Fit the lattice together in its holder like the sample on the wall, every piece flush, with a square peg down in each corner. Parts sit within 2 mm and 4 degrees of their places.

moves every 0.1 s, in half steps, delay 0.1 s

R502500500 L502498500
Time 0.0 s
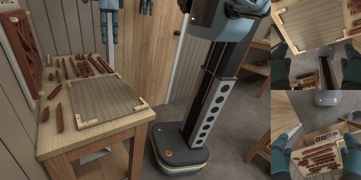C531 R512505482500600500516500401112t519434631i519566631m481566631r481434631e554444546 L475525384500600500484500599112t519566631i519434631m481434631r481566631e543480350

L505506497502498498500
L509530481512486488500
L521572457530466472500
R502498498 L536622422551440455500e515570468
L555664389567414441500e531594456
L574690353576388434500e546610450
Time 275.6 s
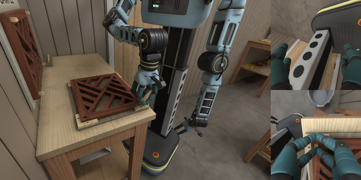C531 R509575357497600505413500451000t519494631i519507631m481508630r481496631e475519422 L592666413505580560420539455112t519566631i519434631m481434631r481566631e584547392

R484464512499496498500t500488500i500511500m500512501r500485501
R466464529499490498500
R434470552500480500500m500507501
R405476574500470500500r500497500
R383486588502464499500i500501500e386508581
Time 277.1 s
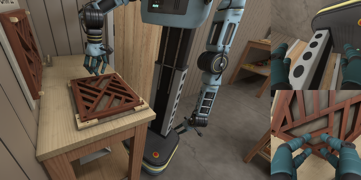C531 R453567399497600502456500410017t519483631i519517631m481517631r481483631e431512471 L592666413505580560420539455112t519566631i519434631m481434631r481566631e584547392

R371500598500460500500
R371500598500460500500 L500500500
R371500598501460502500
R371500598501460502500
R371500598501460502500
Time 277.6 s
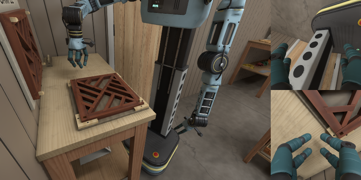C531 R425568419497600500483500401017t519483631i519517631m481517631r481483631e428498494 L591666413506580560420539455112t519566631i519434631m481434631r481566631e584547392

R371500598500460503500
R372500599500460503500
R374500598500460503500
R374498598501460502500
R372498597501460502500
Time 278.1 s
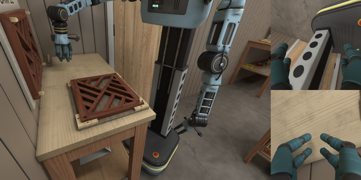C531 R398568439496600499512499401017t519483631i519517631m481517631r481483631e430488505 L591666413506580560420539455112t519566631i519434631m481434631r481566631e584547392

R372500597500460503500
R374506595501460504500
R382512592501462504500
R406520575501468504500
R433526554501476504500
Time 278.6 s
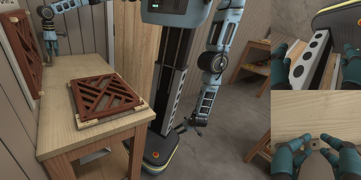C531 R372569459496600498539499408017t519483631i519517631m481517631r481483631e430489505 L591666413506580560420539455112t519566631i519434631m481434631r481566631e584547392

R465522530
R484512512
R497502502501498502500
hold
hold
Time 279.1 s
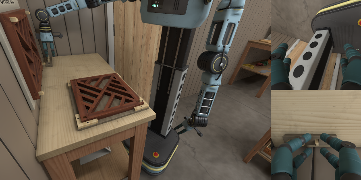C531 R362573466495600497549500413017t519483631i519517631m481517631r481483631e429493501 L591666413506580560420539455112t519566631i519434631m481434631r481566631e584547392

hold
R506514501
R507526499500498500500
R507536499
R506534498
R504526499
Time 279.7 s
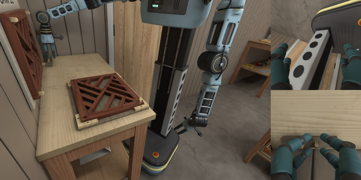C531 R363577465495600497550500413017t519483631i519517631m481517631r481483631e429495499 L591666413506580560420539455112t519566631i519434631m481434631r481566631e584547392

R503516500t500505500i500495500m500495500r500505500
R503510500
Rt500505500i500495500m500494500r500506500
Rt500505500i500495500m500494500r500506500
Rt500505500i500495500m500494500r500506500
